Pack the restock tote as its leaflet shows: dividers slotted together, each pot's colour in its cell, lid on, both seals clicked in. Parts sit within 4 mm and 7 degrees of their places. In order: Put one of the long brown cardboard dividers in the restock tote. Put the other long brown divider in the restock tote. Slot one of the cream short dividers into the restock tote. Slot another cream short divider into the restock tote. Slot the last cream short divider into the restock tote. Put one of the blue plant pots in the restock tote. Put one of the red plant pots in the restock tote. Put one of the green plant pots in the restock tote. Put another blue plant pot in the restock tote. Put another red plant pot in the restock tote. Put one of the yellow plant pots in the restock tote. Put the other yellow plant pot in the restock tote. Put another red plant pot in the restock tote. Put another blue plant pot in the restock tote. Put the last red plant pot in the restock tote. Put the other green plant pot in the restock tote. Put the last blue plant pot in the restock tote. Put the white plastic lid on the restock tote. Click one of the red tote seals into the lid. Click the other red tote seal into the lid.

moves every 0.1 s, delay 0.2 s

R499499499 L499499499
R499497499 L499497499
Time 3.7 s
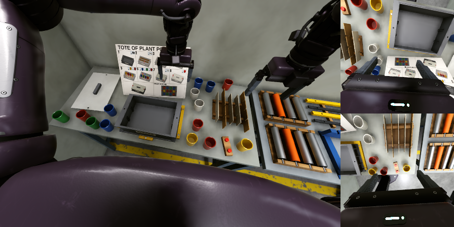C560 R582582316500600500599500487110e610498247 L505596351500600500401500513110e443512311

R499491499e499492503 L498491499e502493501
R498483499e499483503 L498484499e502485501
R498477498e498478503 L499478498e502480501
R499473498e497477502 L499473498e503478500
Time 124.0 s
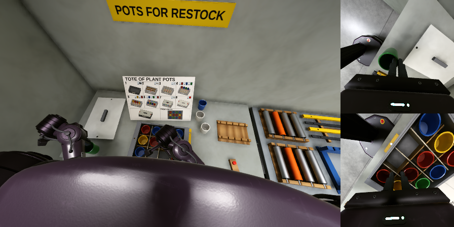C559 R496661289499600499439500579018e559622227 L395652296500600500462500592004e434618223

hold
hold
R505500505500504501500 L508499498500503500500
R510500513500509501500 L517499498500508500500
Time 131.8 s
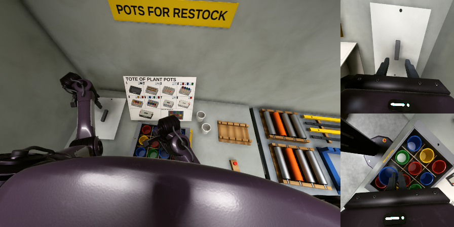C560 R490652288482597487439500580005e547621222 L386656353500600500400500506044e424612276

L501498498
hold
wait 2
R501505499499500499500 L501505498
R501514498498500498500 L501512498
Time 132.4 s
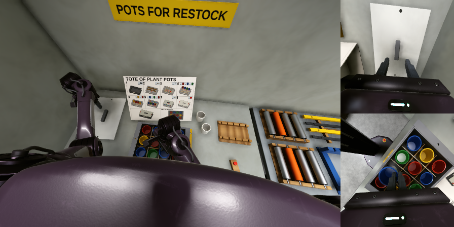C560 R490652288482598487439500580005e547621222 L386656352500600500400500506044e423612276

R501524498498500498500 L501522499
R501533498498500498500 L501530499
R501535499499500498500 L501534499
R501531499500500499513 L501535499e516497513
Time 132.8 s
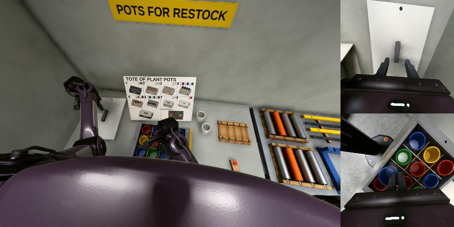C560 R490660288485598484439504580005e547621222 L386663352500600500400500506044e426613276

R501521499 L502534499
R501510499 L501530498500500500460
L500519498501500500460
R500500498 L501508499501500500460
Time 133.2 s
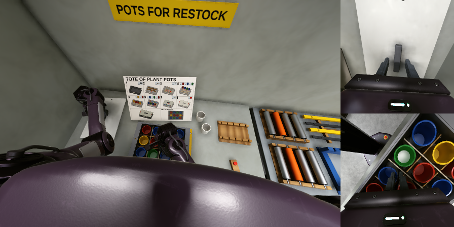C560 R490672288486598483439505579017e546621221 L386679352500600500400500506044e433612280

L501502499
L501499499500500501465
hold
hold
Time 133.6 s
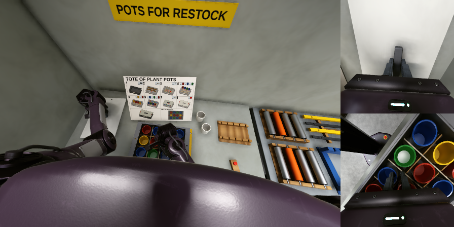C560 R490673288486598483439505579018e546621221 L386683352500600500400500506019e435612282

hold
hold
R503499499
R505499499500500500482
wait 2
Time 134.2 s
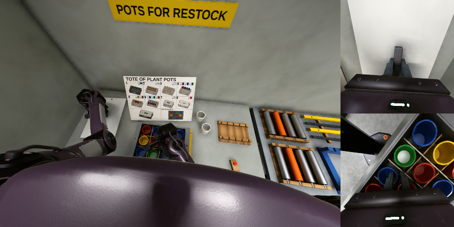C560 R490672288486598483439505579018e547621221 L386683352500600500400500506019e435612282

hold
hold
hold
hold
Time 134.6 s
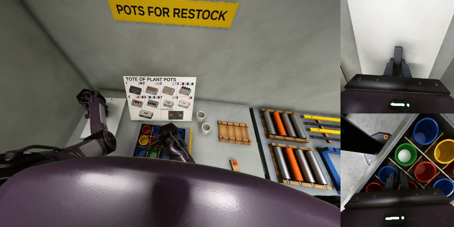C560 R491672288486598483439505579007e547621221 L386683352500600500400500506019e435612282

R501498498
hold
R499498499
R497499500
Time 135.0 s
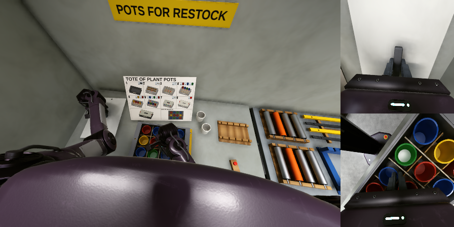C560 R491672288486598483439505579006e547621221 L386683352500600500400500506019e435612282

hold
R500501499500500501512
hold
R501500498500500500500
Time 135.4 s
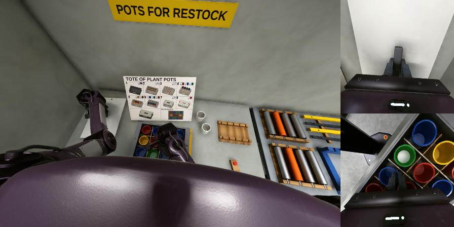C560 R490672288486598483439505579006e547621221 L386683352500600500400500506019e435612282

hold
hold
hold
hold
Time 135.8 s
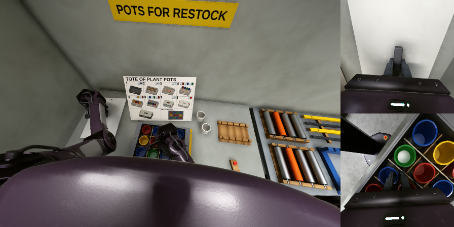C560 R490673288486598483439505579018e546621221 L386683352500600500400500506019e435612282

hold
R502492499 L501490498
R505483498 L500480498
R518477496 L499465497
R532475494501502500500 L499453493
R543481493502506500500 L497450486500501500500
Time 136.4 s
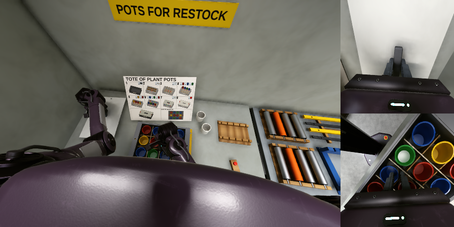C560 R491669288486598483439505579018e547621220 L386679352500600500400500506019e434612280

R549490491502510499500 L496456478500503500500
R551496492502510499500 L495472467500505499500
R552499493502509500500 L495488457500507499500
R552500492502508500500e505491474 L502497451500508500500
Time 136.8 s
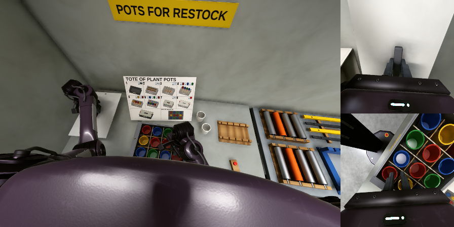C560 R508661286485598487447503584018e554620211 L384660347499600500400499508019e425614271

R551500492502508499516e501490477 L513499449500508500500e502509452
R552501492502510498500 L524499452499512500500
R552502492501514498500 L532499456499518500500
R553504493500520497500 L538500461499519500500
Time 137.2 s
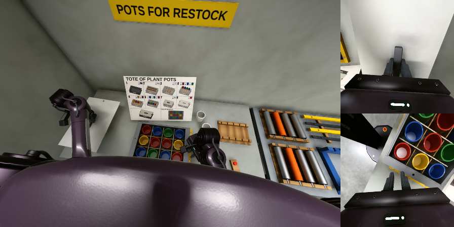C560 R530661283484598492458501591018e556616199 L386658327500600501402500520019e424619252

R552506493500526495500 L542500466500516500500
R552507494499530494500 L546499471500515500500e509495459
R553507493499531495500 L549499476500515500500e503492464
R553507493500530495500 L551499481500514500500
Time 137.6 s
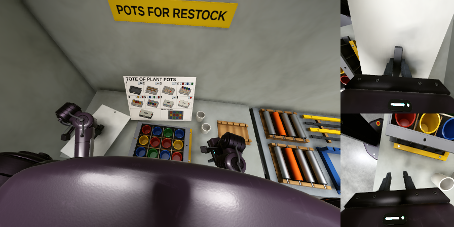C559 R553662280487599497486501599034e549612193 L401658311500600500411499545019e430620232

R552507493499530494500 L552499485499515500500
R551506493499529494500 L552499489499519500500
R547506493499527495500 L553499492500523499500
R535505494500521496500 L554499495500525499500
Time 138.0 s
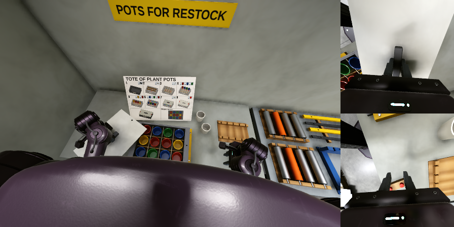C559 R578666277495600500537502593034e544613197 L426658302499600500425499567019e428614217

R523503496500513497500 L554499497500525500500e482498509
R511501498500506499500 L553499499500525500500e482501518
Re506501500 L553499500500525499500e489505524
L553499502500525499500e497508528
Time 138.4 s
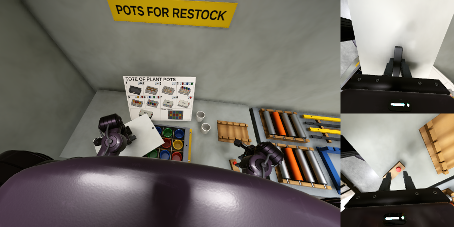C559 R591667275499600500560500580034e544615200 L446658300499600500451500587019e422613217

L553499503500524499500e504510531
L551499504500523500500e510511531
L546499504501521500500e515511527
L536498504501516499500e516509521
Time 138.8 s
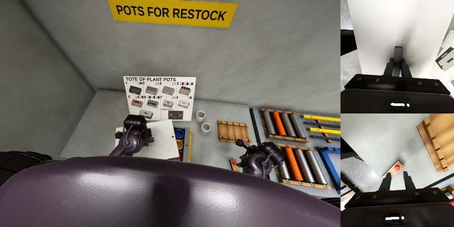C559 R592668275499600501561500579034e545615200 L470658300500600500487500599019e420616229

L525498503500511499500e513506514
L512499502500506500500
hold
L499499500
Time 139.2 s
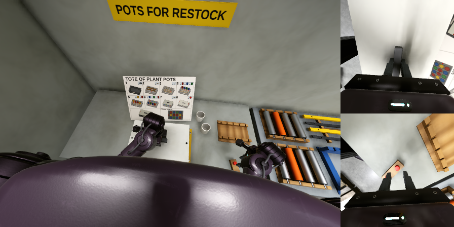C560 R592667275499600501561500579034e545615200 L486658301500600500512500599019e425619238

hold
hold
hold
L499499500
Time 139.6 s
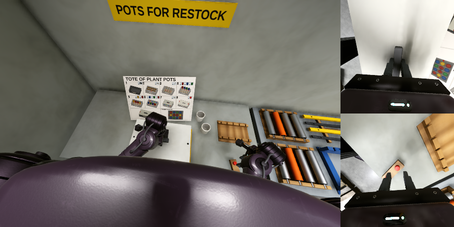C559 R592667275499600501561500579034e545615200 L487658302499600500513500599019e426620239

hold
L499500500
hold
hold
hold
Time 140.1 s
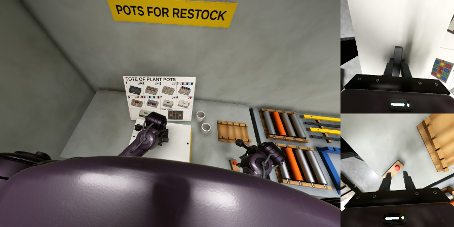C559 R592667275499600501561500579034e545615200 L487658302499600500513500599019e426620239

L498504498
R499500499 L497509498
L498511498499500499500
L499511498
L499510499
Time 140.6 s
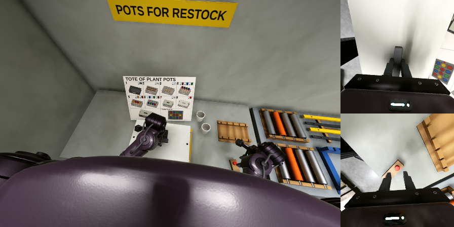C559 R592668275499600501561500579034e545615200 L486661302499600500513500599019e426620238

L500508499
L500504499
hold
hold
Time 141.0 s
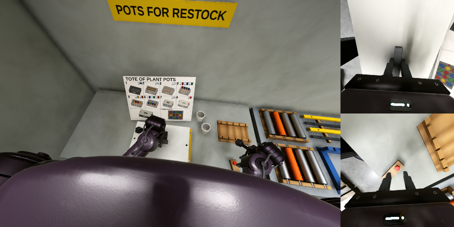C559 R592668275499600501561500579034e545615200 L486665302500600499513501599019e428620235

L499501499500501500526
hold
hold
L500501499500500500500
hold
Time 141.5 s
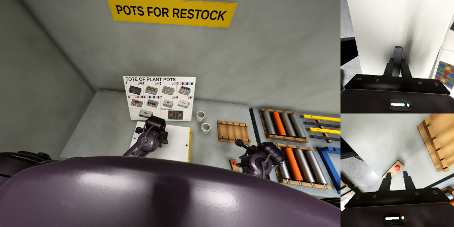C559 R592668275499600501561500579034e545615200 L486666302500600500514500599029e428620235

hold
L497496499
L494492500
L485491501
